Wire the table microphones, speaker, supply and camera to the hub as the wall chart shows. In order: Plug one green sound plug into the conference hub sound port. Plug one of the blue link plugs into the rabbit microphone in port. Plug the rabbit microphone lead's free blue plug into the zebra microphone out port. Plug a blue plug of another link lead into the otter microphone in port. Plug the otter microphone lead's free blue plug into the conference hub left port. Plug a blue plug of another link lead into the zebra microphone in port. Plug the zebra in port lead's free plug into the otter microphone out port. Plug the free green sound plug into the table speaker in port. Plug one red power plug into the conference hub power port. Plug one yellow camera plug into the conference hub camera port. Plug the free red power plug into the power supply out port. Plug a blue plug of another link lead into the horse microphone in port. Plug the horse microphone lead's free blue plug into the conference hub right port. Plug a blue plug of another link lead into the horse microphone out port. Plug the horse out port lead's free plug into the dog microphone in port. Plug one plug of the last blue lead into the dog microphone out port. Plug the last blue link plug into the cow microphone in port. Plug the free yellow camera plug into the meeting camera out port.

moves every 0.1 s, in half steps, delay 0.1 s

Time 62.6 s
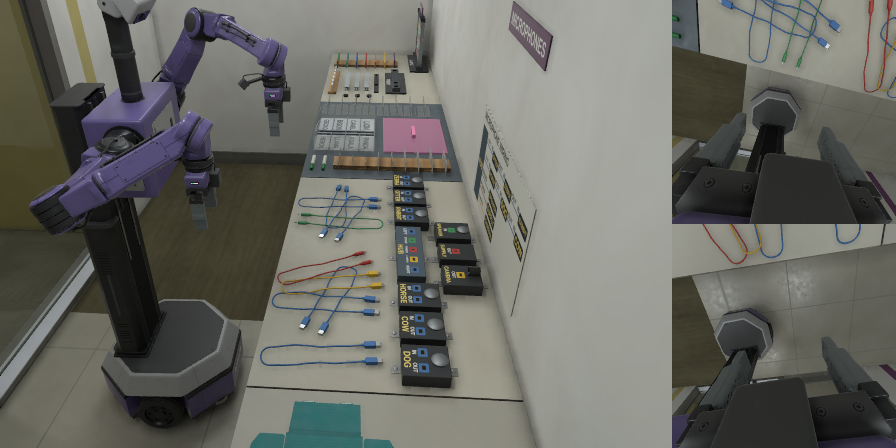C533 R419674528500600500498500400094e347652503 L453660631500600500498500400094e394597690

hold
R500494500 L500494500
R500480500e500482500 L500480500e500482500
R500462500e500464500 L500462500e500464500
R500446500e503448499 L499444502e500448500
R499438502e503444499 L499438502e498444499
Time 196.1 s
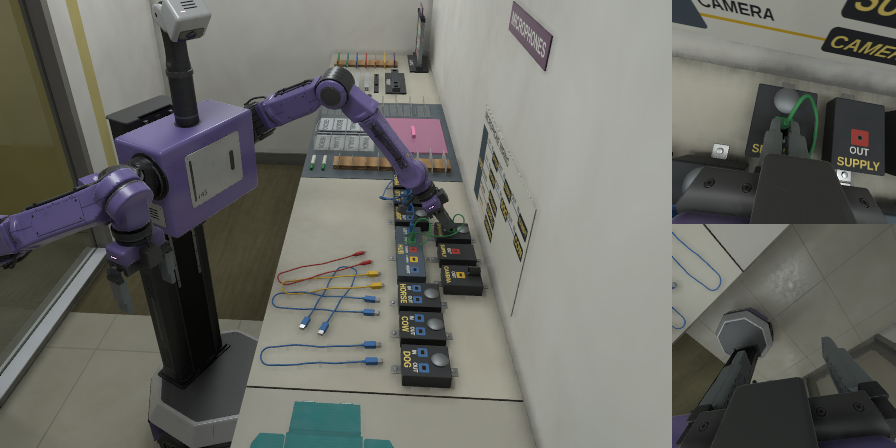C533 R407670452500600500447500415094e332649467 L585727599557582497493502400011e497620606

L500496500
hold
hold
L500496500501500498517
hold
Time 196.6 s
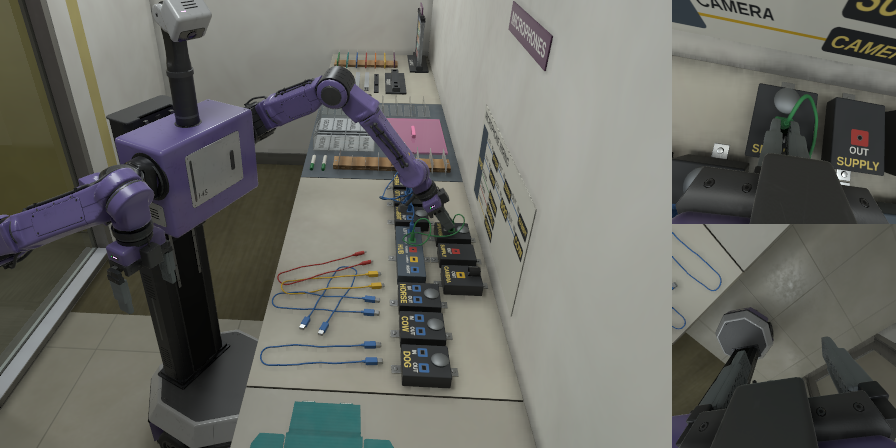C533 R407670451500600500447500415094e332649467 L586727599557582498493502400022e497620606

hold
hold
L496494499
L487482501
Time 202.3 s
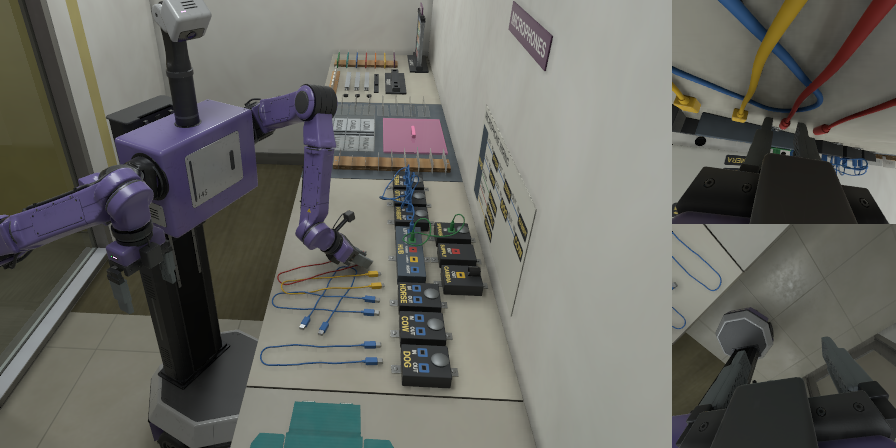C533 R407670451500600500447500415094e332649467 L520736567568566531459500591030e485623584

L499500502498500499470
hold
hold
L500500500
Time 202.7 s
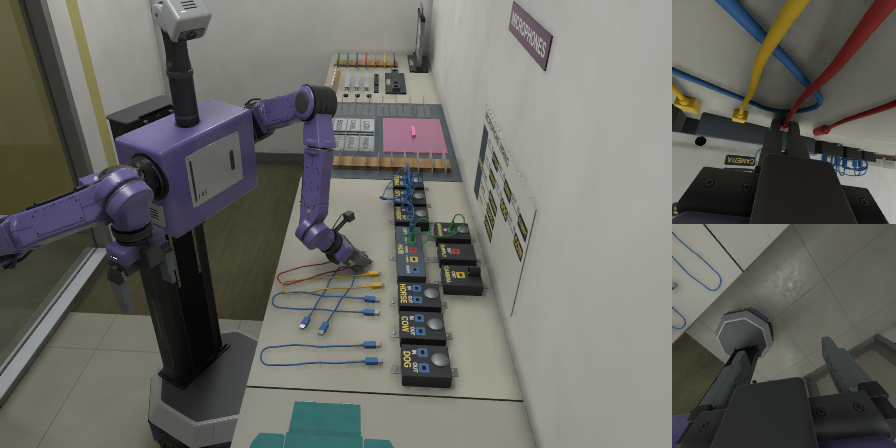C533 R407670451500600500447500415094e332649467 L520736567569566530459500591010e484623584

hold
hold
L503488502
L509476504
L527468513
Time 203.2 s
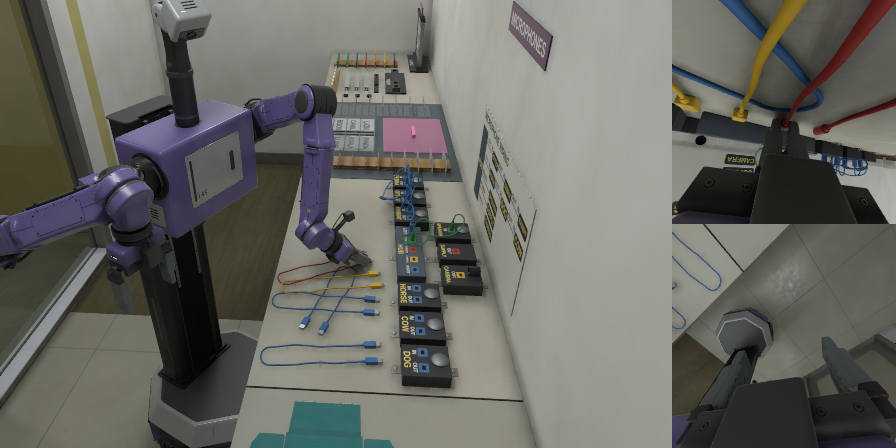C533 R407670451500600500447500415094e332649467 L520735567569566530459500591010e484621585

L545464520
L551448524497498501500e516460551
L546430521494496498500e511448560
L533420515482486495500
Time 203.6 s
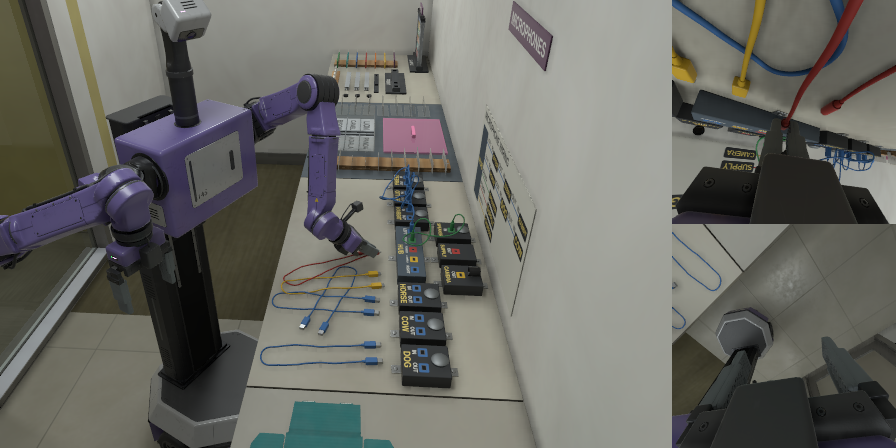C533 R407670451500600500447500415094e332649467 L527727571568567530459502591010e486615592

L521424509469474489500
L514444504452462485500
L513466502440452482500
L515486503433446482500e495480526
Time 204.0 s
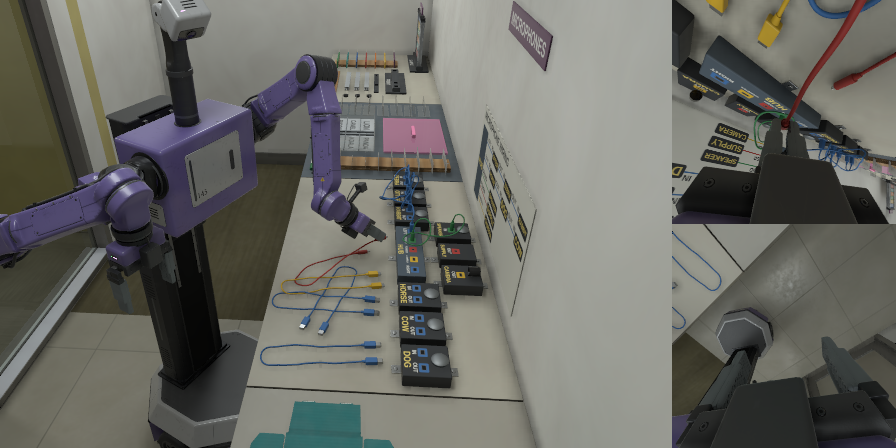C533 R407670451500600500447500415094e332649467 L530716572568568526444525579010e484607600

L517494504430444483500
L517498504429442484500
L517498504431442486500
L515498503429440487500e504490524
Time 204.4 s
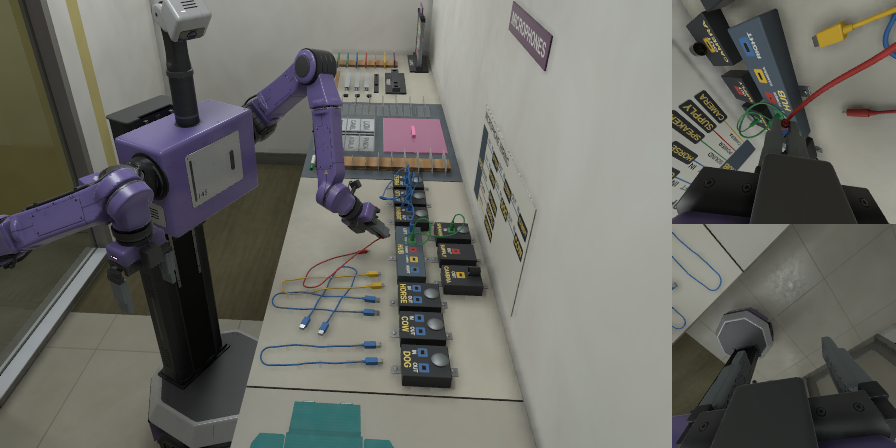C533 R407670452500600500447500415094e332649467 L533716572567572520428556540010e484605603

L515496503431440488500
L515498503430440490500
L516498505429440492500
L514498504431438493500e509494530
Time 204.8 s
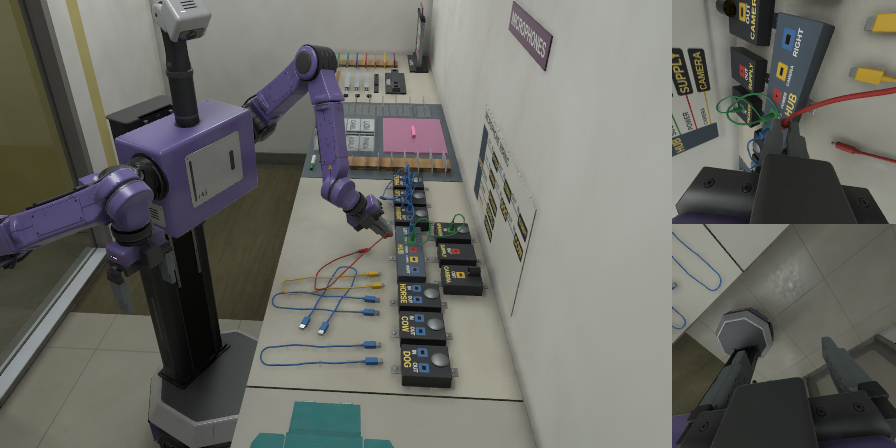C533 R407670451500600500447500415094e332649467 L536715573566574514427567489010e484603607

L515496503430438494500e512496532
L515498503431436496500e514498533
L517498504431436496500e513498535
L515498503432436498500
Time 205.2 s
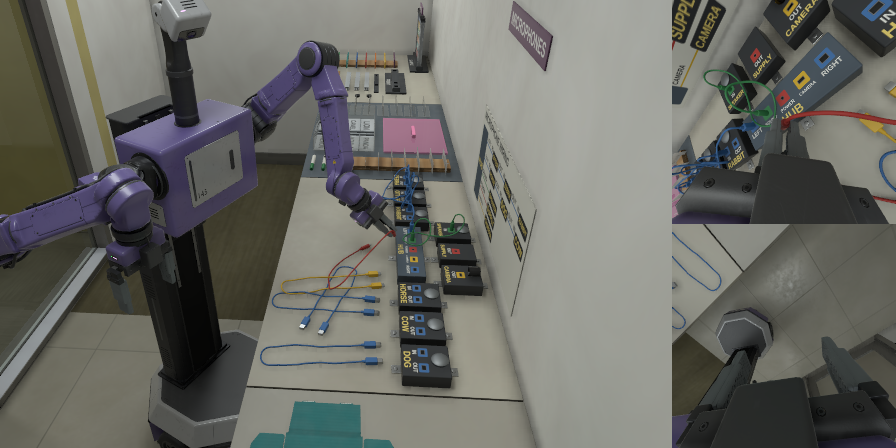C533 R407670451500600500447500415094e332649467 L538715573564577507442554440010e486603612

L515498503432436498500
L519500503432436501500
L527506503434438502500
L545520501440444504500
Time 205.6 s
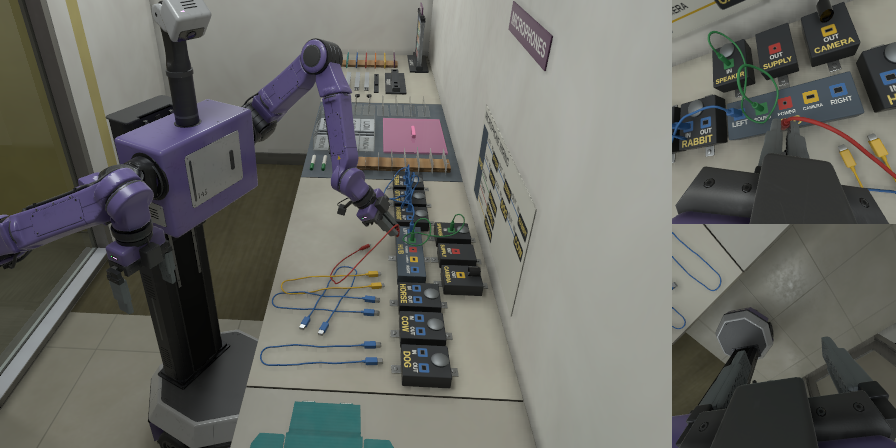C533 R407670451500600500447500415094e332649467 L541715574563578500471524408010e489603618

L560532499450454503500e546544532
L560536499466468504500
L549530499480482501500
L529518500
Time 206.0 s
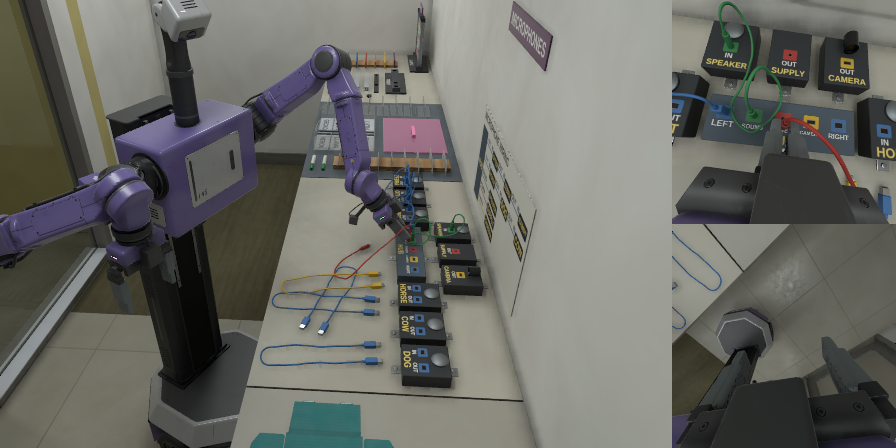C533 R407670452500600500447500415094e332649467 L551720573561579496492501400010e496610622

hold
L503500499500498500500
L500500500
hold
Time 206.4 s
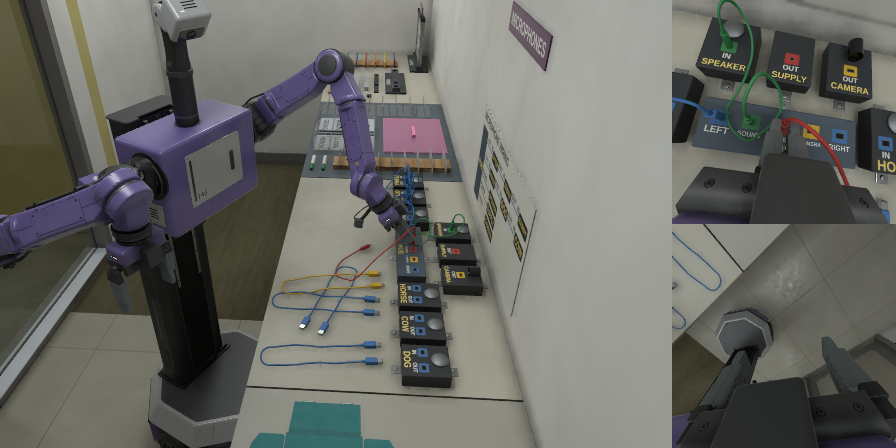C533 R407670451500600500447500415094e332649467 L552721573562579496493500400010e497611622

hold
hold
L500504500501500503500
L500510500502500504500
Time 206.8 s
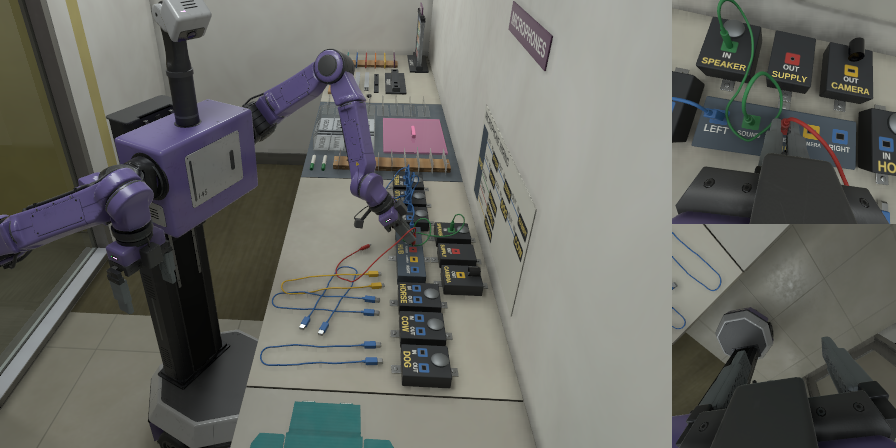C533 R407670451500600500447500415094e332649467 L552721573561579496493500400010e497611622

L502514501
L500516500
L500516500
L499516502
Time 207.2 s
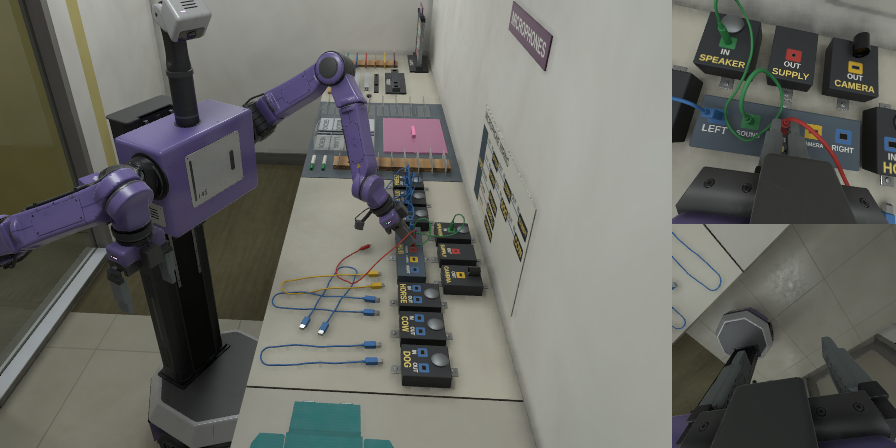C533 R407670451500600500447500415094e332649467 L553724573560580497493501400010e497613621

L499512502
hold
hold
L500506500
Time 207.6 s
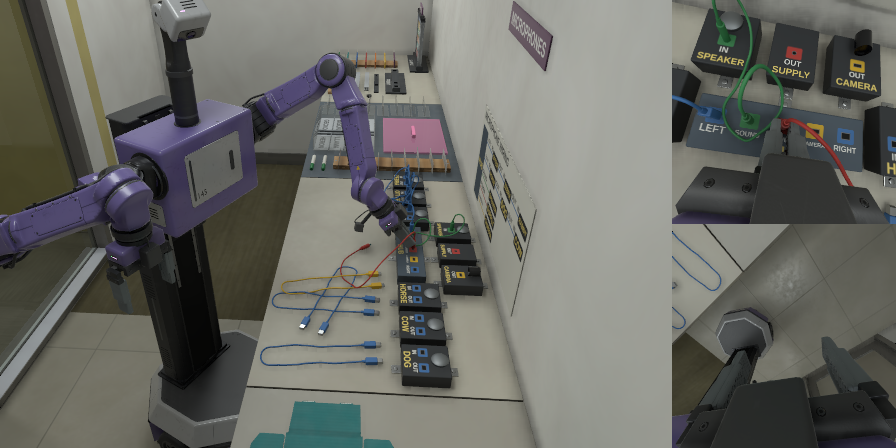C533 R407670451500600500447500415094e332649467 L552725573561579497493501400010e498614620

hold
hold
hold
hold
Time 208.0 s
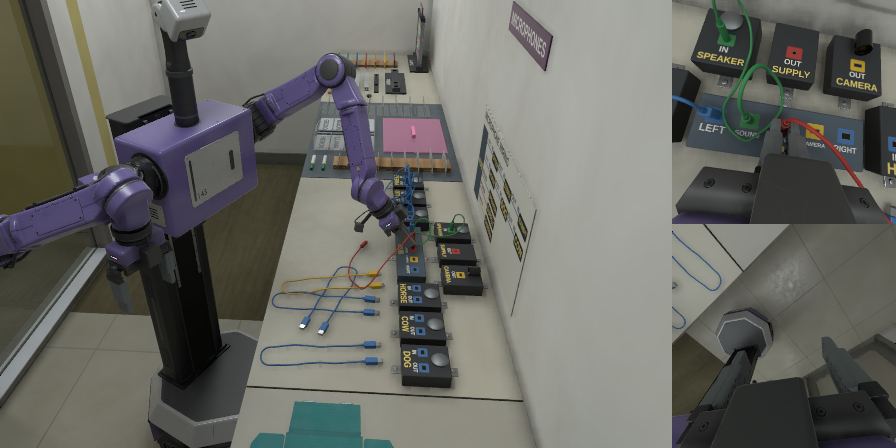C533 R407670452500600500447500415094e332649467 L552725573561579497493501400010e498614620

hold
L500514500
L498522499
L497528501
L496532499
L496534499
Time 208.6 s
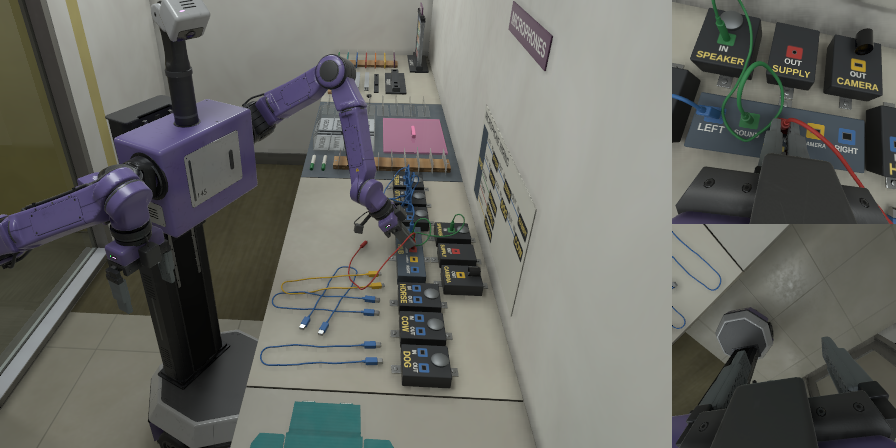C533 R407669452500600500447500415094e332649467 L552726573562578497493502400010e499615619

L496530499
hold
L494528501
L497520501
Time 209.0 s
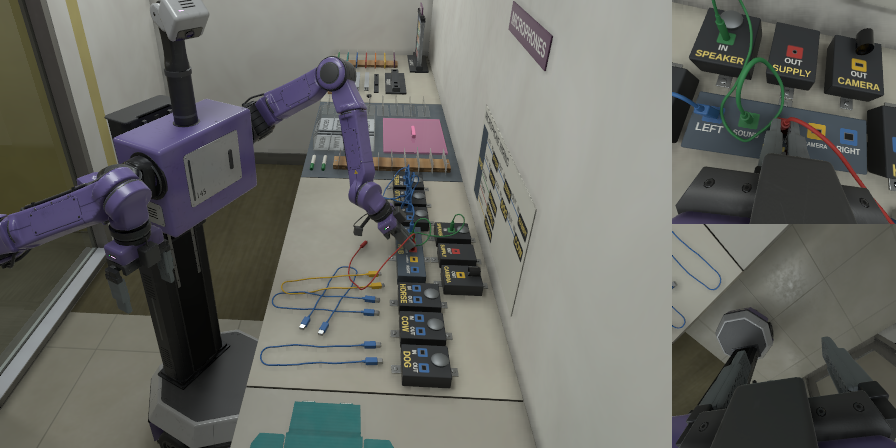C533 R406669452500600500447500415094e332649467 L552727573563577497494501400010e499616618

L499510502
L500502500
L500496500
L500494500
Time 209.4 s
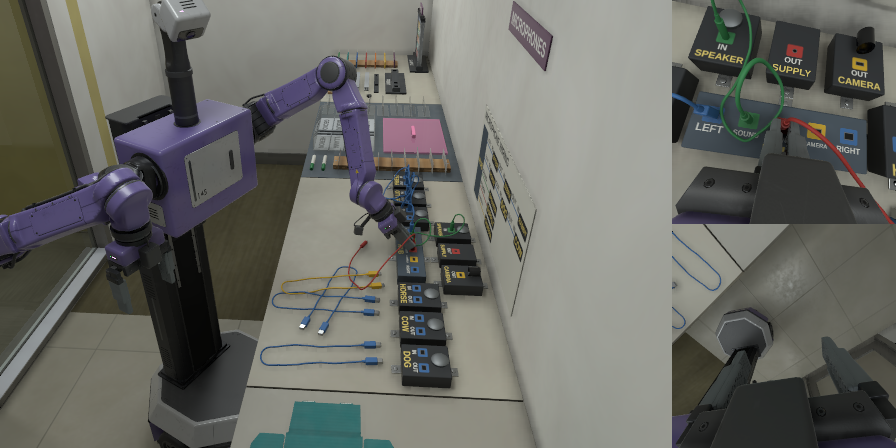C533 R407670452500600500447500415094e332649467 L552727573561579497493501400010e498615619

hold
hold
L500494500500500500500
hold
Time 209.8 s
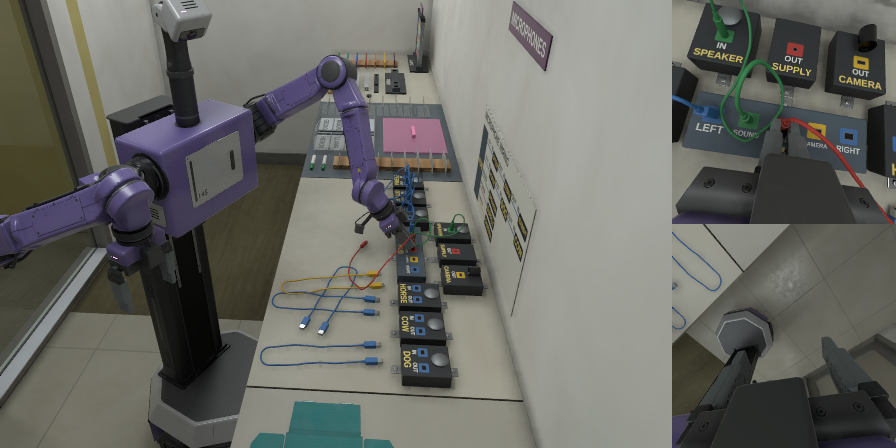C533 R407670451500600500447500415094e332649467 L553727573560580497493501400010e498614619

hold
hold
L500494500501500498518
hold
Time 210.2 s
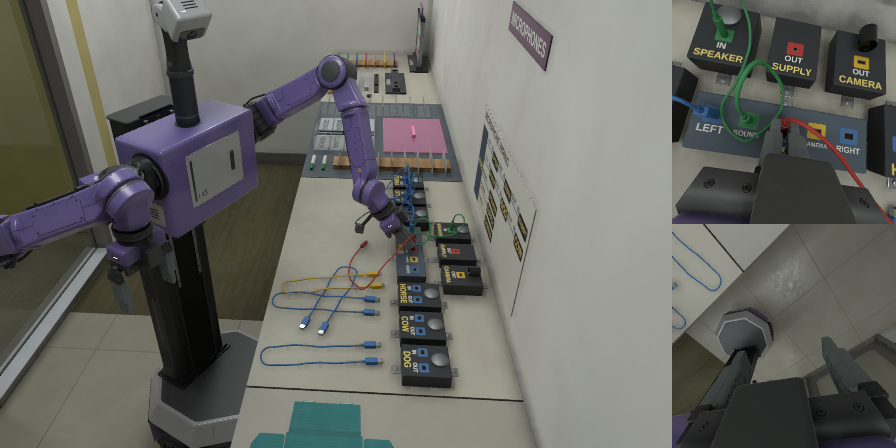C533 R407670451500600500447500415094e332649467 L553727573559580497493501400012e498614620

hold
hold
L496496499
L487484501
